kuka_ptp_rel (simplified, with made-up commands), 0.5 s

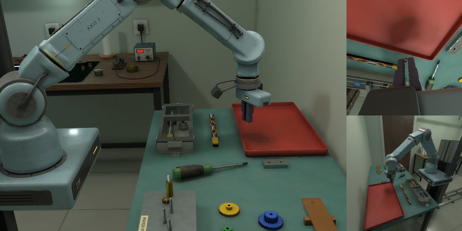R joints -25 48 -15 85 -1 58 -41, 628 157 82, 0 -1 -100, 51 -86 0, 8. Torso joints 449. Base. Camera 481 -853 498, -6 93 -37, 100 4 -5

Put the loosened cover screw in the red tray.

PTP_REL {A1 -2.55, A2 5.38, A3 -5.33, A4 -4.59, A5 6.07, A6 1.33, A7 20.06}
GRIP(0.0)
